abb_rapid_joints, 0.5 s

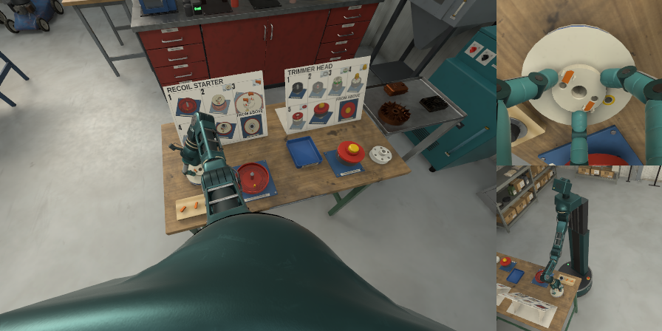R joints -23 42 49 38 -107 72, 505 249 48, 0 0 -100, 73 -68 0, 51, tips 0 -34 151, 29 17 151, -29 17 151. Torso joints 703. Base. Camera 98 7 782, 51 4 -86, 9 -100 0
MoveAbsJ [-22.9,42.2,49.3,37.6,-106.6,72.0], vmax, fine, tool0;
g_MoveTo 50.6;
Set_thumb [0.0,-33.6,151.5];
Set_index [29.0,16.7,151.4];
Set_middle [-29.3,16.9,151.3];
Set_torso [702.6];
Set_base [0.0,0.0,0.0];

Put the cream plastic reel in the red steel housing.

MoveAbsJ [-17.0,31.1,76.3,41.7,-105.1,99.3], vmax, fine, tool0;
g_MoveTo 36.0;
Set_thumb [0.0,0.1,135.0];
Set_index [-11.3,-5.8,125.7];
Set_middle [11.0,-5.7,125.6];
